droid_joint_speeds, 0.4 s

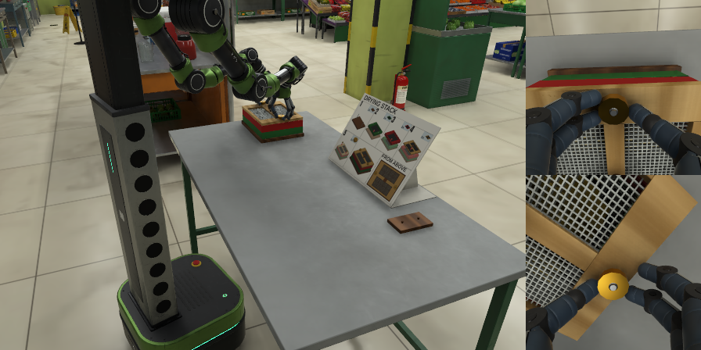R joints -22 37 59 39 -98 89, 607 61 112, 1 -1 -100, 47 -88 1, 30, tips 0 -22 144, 12 33 148, -12 18 145. L joints 10 24 80 21 -70 147, 667 287 112, -1 0 -100, 93 -37 -1, 26, tips 0 23 145, 12 -20 146, -12 -19 146. Torso joints 695. Base. Camera -497 -1351 746, 51 72 -46, 81 -58 -1

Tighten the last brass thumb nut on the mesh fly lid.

[0.01, -0.26, 0.45, 0.02, 0.52, 0.95, 0.98, 0.000, 0.034, -0.012, 0.000, -0.027, -0.009, 0.000, -0.026, -0.009, 0.12, 0.12, -0.19, 0.67, -0.37, -1.17, 0.96, 0.000, -0.036, -0.014, 0.000, 0.025, -0.011, 0.000, 0.026, -0.011, 0.000, 0.000, 0.000, 0.000]
